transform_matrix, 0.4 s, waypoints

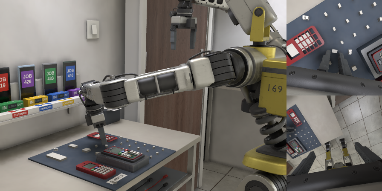R 401 -44 392, 0 0 -100, 0 -100 0, 110. L 487 304 35, -12 -21 -97, -86 51 0, 22. Base. Camera -486 1020 466, 71 -67 -20, -68 -73 2
right matrix: 1.000 0.000 0.001 0.401 0.000 -1.000 -0.001 -0.044 0.001 0.001 -1.000 0.392; gripper: 0.110
left matrix: -0.493 -0.861 -0.124 0.487 -0.836 0.508 -0.206 0.304 0.240 0.002 -0.971 0.035; gripper: 0.022
base: 0.000 0.000 0.000

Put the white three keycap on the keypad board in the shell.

left matrix: -0.491 -0.862 -0.123 0.485 -0.838 0.506 -0.205 0.302 0.239 0.003 -0.971 0.022
